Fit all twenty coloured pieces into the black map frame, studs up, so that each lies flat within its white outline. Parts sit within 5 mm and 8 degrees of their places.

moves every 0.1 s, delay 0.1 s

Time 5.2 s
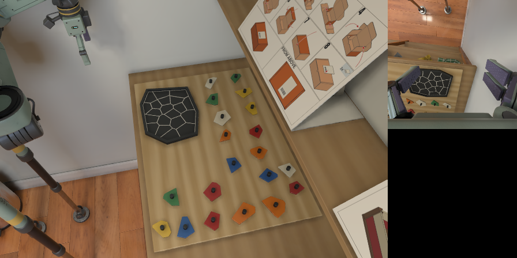C553 R408650446500600500469500595120e328630452

hold
B501497500
B504489500
B507479500
B509472500
B511467500
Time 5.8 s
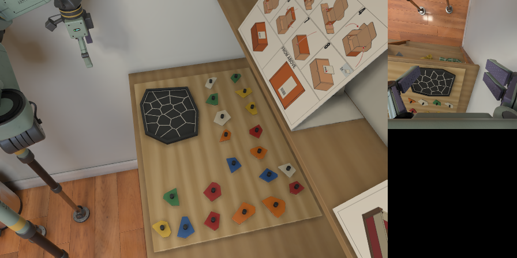C553 R412650442500600500469500595120e331631448

B511468500
B509473500
B506483500
hold
hold
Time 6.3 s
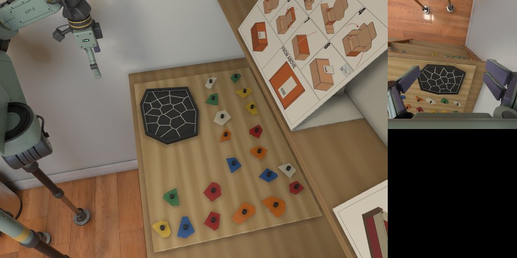C553 R420650430500600501469499595120e340630436

hold
hold
hold
hold
R501500499500500500460
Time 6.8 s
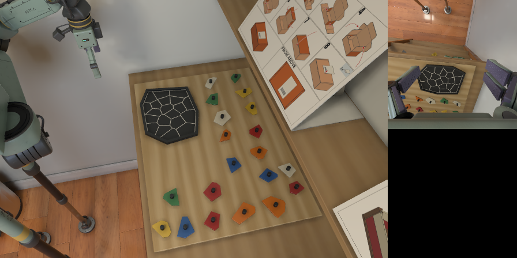C553 R420650431500600500469500595120e340630436

R506501491500503500460e502492497
R513503481500506500460
R521506469500509500460e521495508
R528509460500512500460
R531513456500513500460e539498515
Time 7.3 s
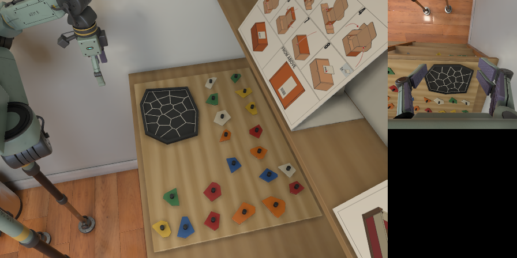C553 R426652421500600501479499598094e344628437

R532515455500513500460e544499515
R531517455499513500460e548501514
R531519455499513500460
R531521456499513499464
R532522455500514499500
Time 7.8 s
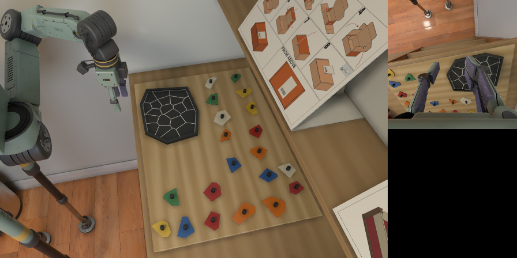C553 R443661398499600501503499600049e367626443

R531523456499513499500
R531525456499513499500e562509499
R531526456499513499500e564511495
R532527455499513499500e567516491
R532528455500513499500e566519487
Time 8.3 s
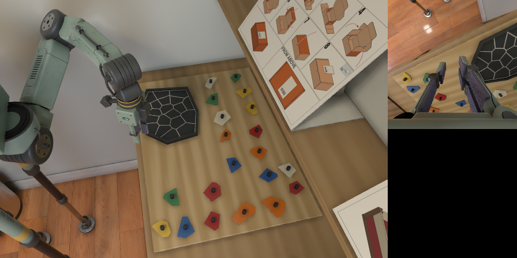C553 R459674375499600501526499596026e398627442

R531530455500513499500
R532531455499513499500
R531530457499513499500
R528529460499512499500
R524527466500510499500e536510475
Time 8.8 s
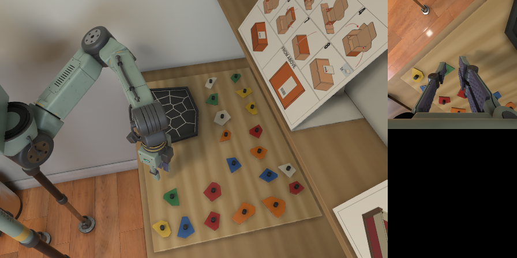C553 R475689351499600501548500588026e429634431

R518526476500507499500e525509482
R512524485500505499500e516510489
R507516493e507508497
R503506498
hold
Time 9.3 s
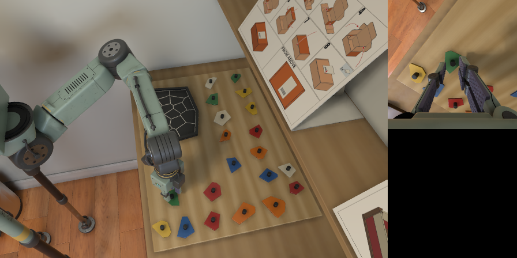C553 R481700342500600501557499582026e442639422

R500500500
R500501500
R500506501
R500511501
R500511501
R500509500499500500482
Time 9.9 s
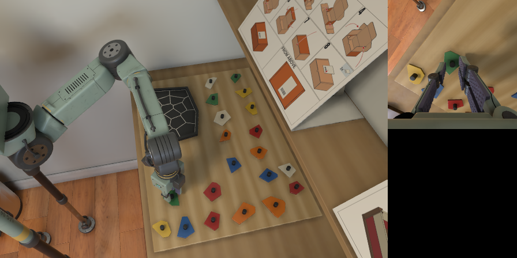C553 R481702342500600501557499582026e442641423

R500505500
hold
hold
hold
hold
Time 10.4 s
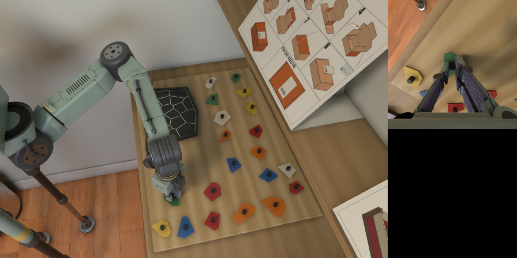C553 R481705342500600500557500582011e442642423

hold
R500500500501500500497
hold
R500500500500500500500
hold
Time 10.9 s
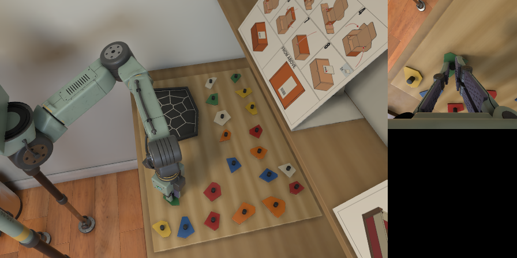C553 R481705342500600501557499582011e443642423

R500493500
R500480500
R500473508500498500500e491485503
R500475522500494500500
R500484539500488500500
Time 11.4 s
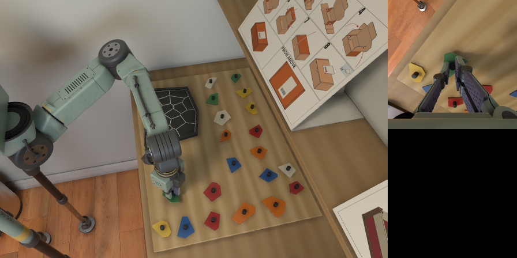C553 R481698343500600500556500583011e441639424

R500493554500483500500e462498530
R500499563500480500500e457501531
R499500566500479500500e455502529
R499500565500480500500e456503525
R500500565501480500500e459502520
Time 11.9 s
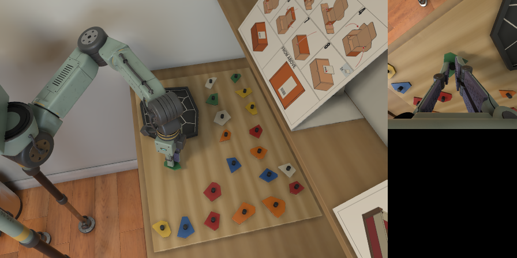C553 R481694370500600500529500596011e421638438

R500500566501479501500e462502516
R499500565501479501500e465503513
R499500564500480500500e469503510
R500500565501480500500e472502508
R500500566501480500500e476501506
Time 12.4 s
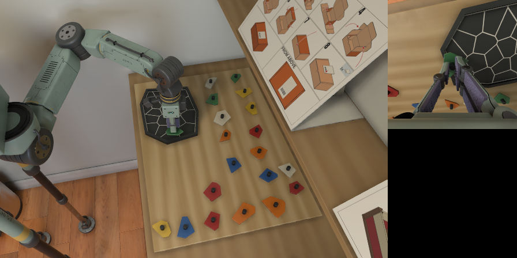C553 R481694404500600500492500600011e402640447

R500500565501480500500e481501504
R499500561501480500500e485502503
R500499554501483500500e490502502
R500501545501486500500e495501501
R500504532501490500500e497502501
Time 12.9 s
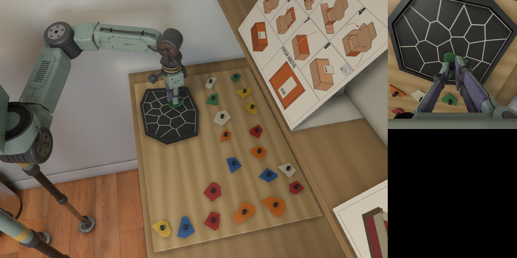C553 R481694437500600500458500591011e392641449

R500510518501494499500e498505502
R501517508e499507502
R500518503500499500500
R500509500
hold
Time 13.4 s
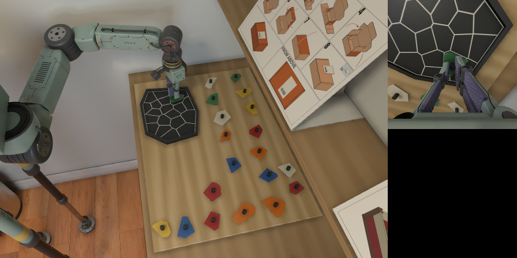C553 R481700446500600500449500586011e391644450

hold
hold
hold
R501501500
R501503500
R501505500
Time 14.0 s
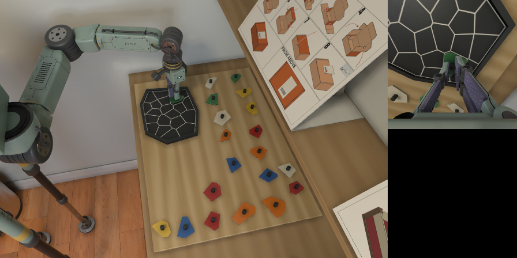C553 R481701446500600500449500586011e391645450

R500505500
R500504500
R500504500500500500508
hold
hold
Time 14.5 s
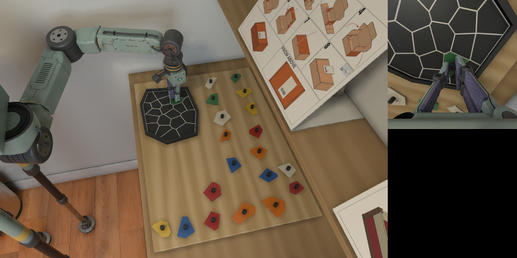C553 R481703446500600500449500586015e391646450

hold
hold
hold
R500486500
R502475501500501500500
R510479508500507498500
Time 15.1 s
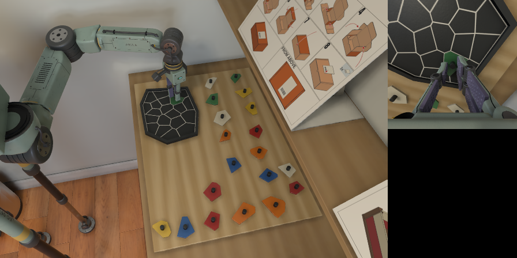C553 R482700446500600500449500586019e391645450

R521491516500515497507e515501498
R535498526499523495500e526507497
R543499532500528494500e534510495
R547500536501531493500e540513492
R546501534502531492500e542512490
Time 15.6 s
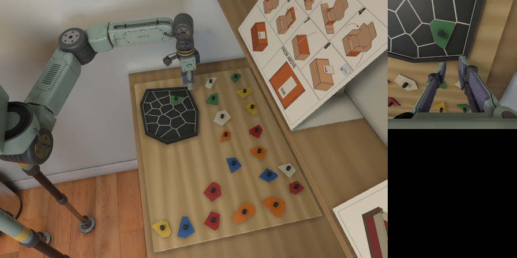C553 R497696458507600498483503598026e402646448

R543503532502528492500e542510487
R538506529503525493500
R528510520503518495500
R520512513502512496500
R510508506
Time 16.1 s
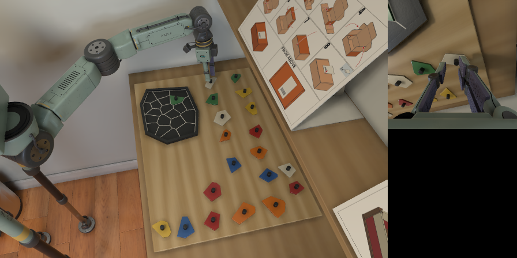C553 R516698471515599495526501597026e423652441

hold
hold
R500500501501500500500
hold
hold
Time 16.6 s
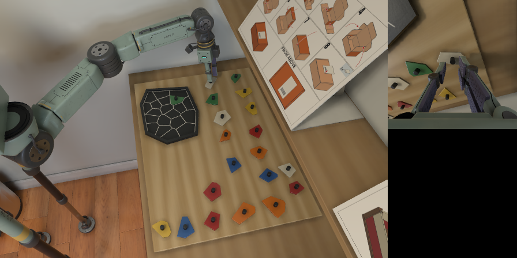C553 R517700473516599495529500596026e425653440

R502506500
R503512500
R503513499
R501509499500500500482
R500505499
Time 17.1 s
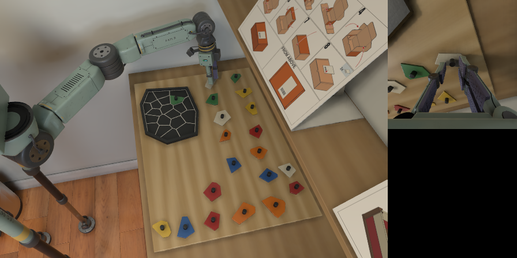C553 R518704472516599495529500596026e426655440

hold
hold
hold
hold
hold
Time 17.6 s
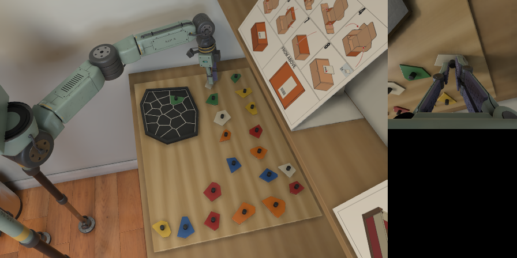C553 R518705472516599495529500596012e426656440

R498487501
R495474500500499500500
R490471492500494500500e485481505
R485478482500487500500e473484512
R478488471500480501500e463489516
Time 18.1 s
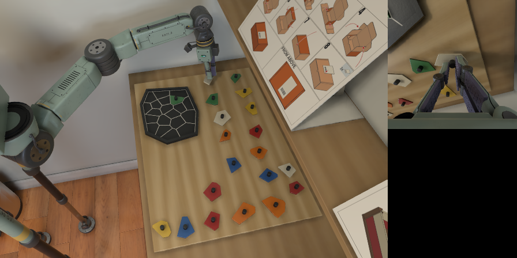C553 R516696470517599497523499597012e423652441

R473495463499474501500e459492516
R470500460499472501500e461492513
R470500459499472500500e465490509
R472500462499474500500e472488505
R477501468499478500500
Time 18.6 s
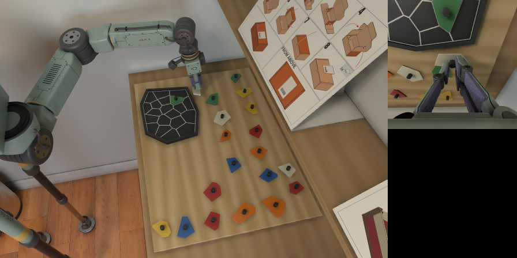C553 R501694451517598505477499597012e403646448

R483503476499483500500
R488507483499488500500
R494514491499494500500
R498519496
R500513499
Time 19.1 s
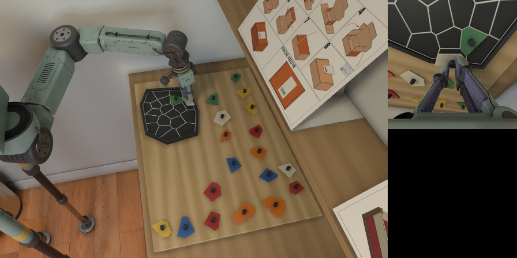C553 R494698442516598508456499590012e396644449

R500505500
hold
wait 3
R500501499
R500503499
R500504500
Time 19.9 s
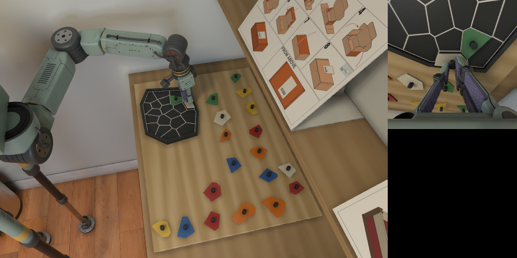C553 R494701442516598508456500590012e395646450

R500504500
R500504500500499500500
R500504500500499500510
R500502500500500500507
hold
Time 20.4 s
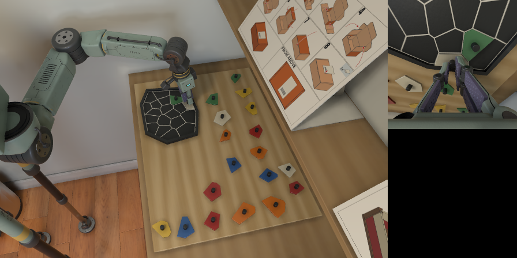C553 R494703442516598508455500589014e396648450

hold
hold
hold
R498487499e498490498
R497475497e498484497
R506476493500502500500e509486495
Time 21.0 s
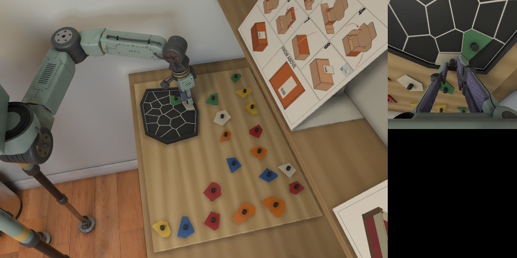C553 R494700441516598508456500590019e395646450

R519489489500504501507
R533498484500506502500
R541499479500508501500
R544500476499509501500
R544501477499508501500e545502482
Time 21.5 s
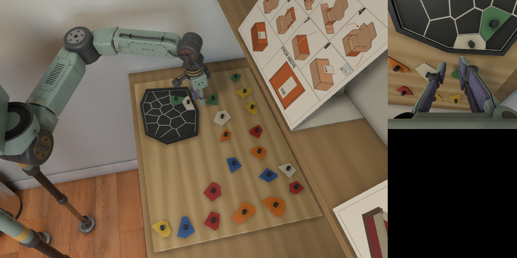C553 R508695433515599506465499594026e408644446

R539505480500507501500
R535507481500507500500
R525511487500505500500
R518512492500503499500
R509508497
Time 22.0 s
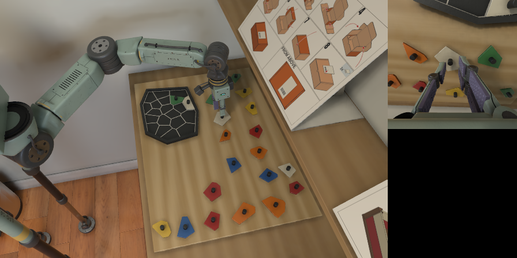C553 R525699424513599503476500597026e428647437

hold
hold
hold
hold
R501506500
R502511500
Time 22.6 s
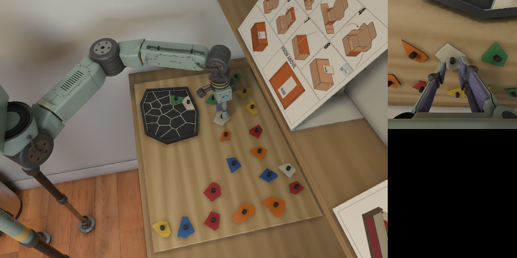C553 R527700424514599503476500597026e429648436

R502512500
R501509500500501500482
R501505501
R500503501
R500501500
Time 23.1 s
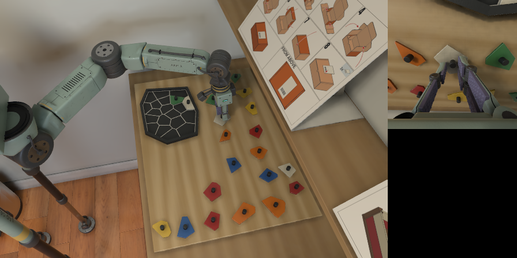C553 R527705424514599503477500597019e430651436

hold
hold
R498487499e500488498
R494474498
R484471494501506500500
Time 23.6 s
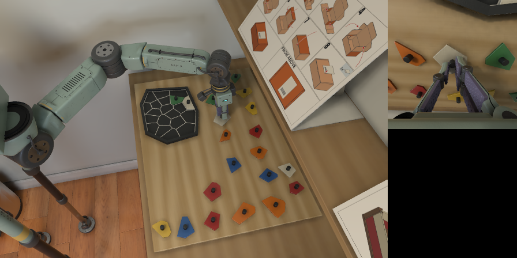C553 R527704424514599503477500597012e430649436

R472478488500513501500
R457488481500519501500e465494518
R447495476499524501500e458499521
R445499475499525500500e458501519
R453501479499522501500e465502514
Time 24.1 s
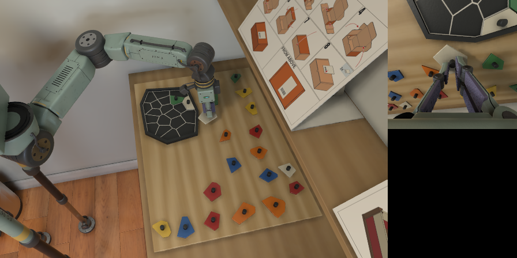C553 R510694416514599501502499600012e416644443

R465504484499516501500
R476507489499511501500
R487514493500506501500
R495519497
R499514499
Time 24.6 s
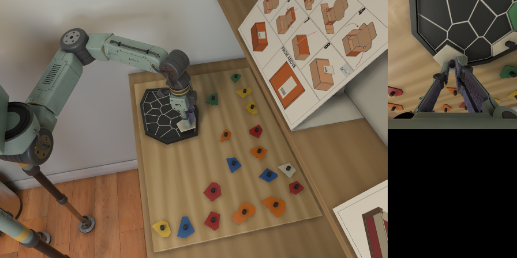C553 R493697409514599497528499596012e403647448

hold
hold
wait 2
R500501500
R500502500
R500503500499501500500
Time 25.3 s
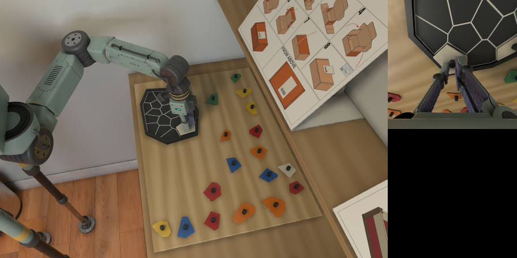C553 R493701409513599497528499596012e403649448

R500504500
R500505500500500500500
R500504500
R500503500500500500510
R500501500500500500507
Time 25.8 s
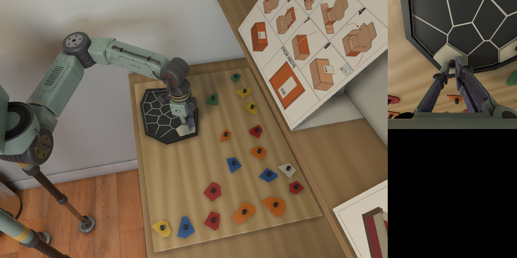C553 R493703409513599496529500596012e403650449

hold
hold
hold
hold
R498487501e497490499
R497475499
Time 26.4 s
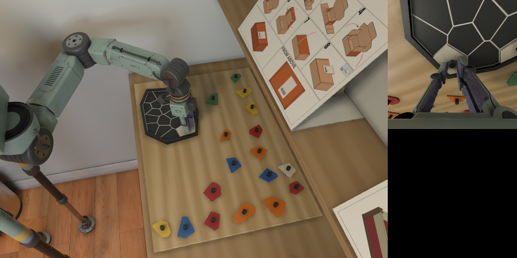C553 R493704409513599496529500596019e403651449

R501476487
R506489472500500501507
R511498455501500502500e533490486
R514500443501500503500e542489481
R515500437501500503500e547489476
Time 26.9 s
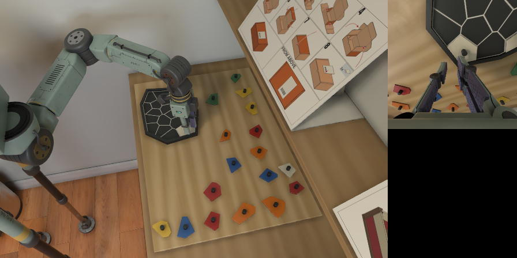C553 R495696398512599497529500596024e410645445

R516500437501500503500e548491472
R516501436500500503500e547492468
R515501436500500503500e546494464
R515500438501500502500e544495461
R515500438501500502500e542497458
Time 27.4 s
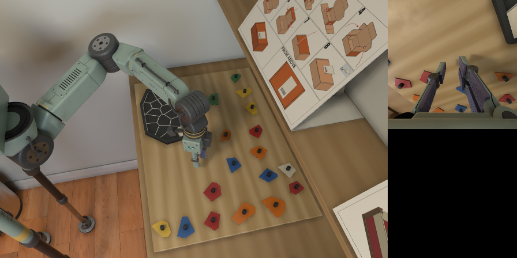C553 R503696365506600499529500596026e435640429

R515501438500500502500e539499455
R514502440500500502500e535499453
R514502444500500502500
R512504452500500501500
R509508465500500501500
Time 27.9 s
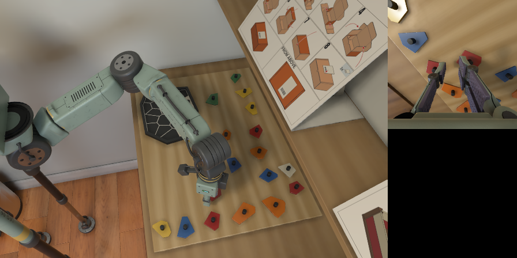C553 R510696334501600500529499596026e455639405

R506511478
R503508490
hold
hold
hold
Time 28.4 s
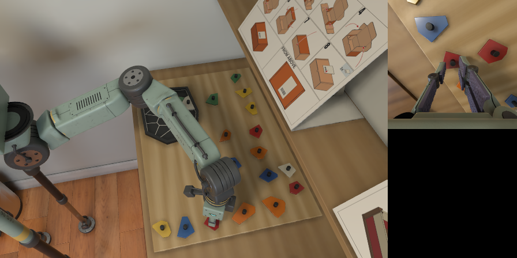C553 R513700323500600501529500596026e460642396

hold
R500506501e500499500
R500512501
R500512501
R500509500500500500482
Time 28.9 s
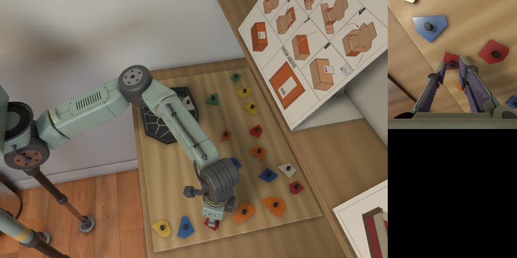C553 R513702323500600500529500596026e460642396

R500505500
R500503500
R500501500
hold
hold
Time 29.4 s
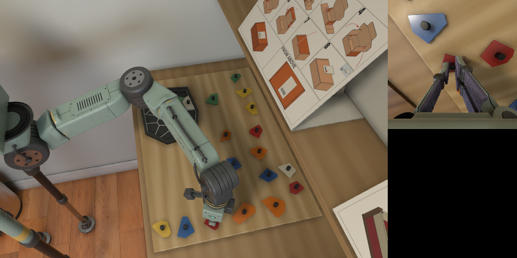C553 R513705323500600500529500596011e461644396

hold
R500500500500500500497
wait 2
R500487500
R499474502500501500500
R496471514500508500500e492486509
R493480529500515500500e486490523
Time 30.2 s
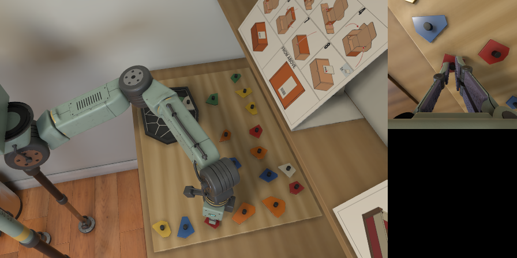C553 R513700323500600500529500596011e460642396

R490490545500524500500e480498537
R487496557500531500500e474503546
R485499563500534500500e470508549
R484500563500534501500e468510546
R484500562500534501500e466511542
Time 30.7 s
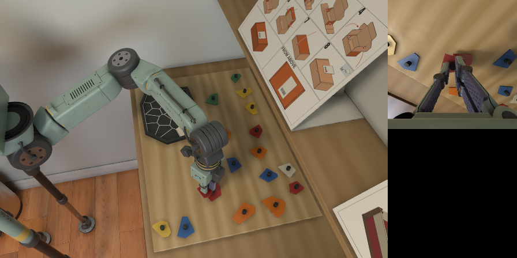C553 R507694347501600500567499574011e449641416

R484500563501534501500e464511539
R485500562501534500500e463511535
R485500563500534500500e462512532
R484500562500534501500e461512529
R485500562501534500500e464512524
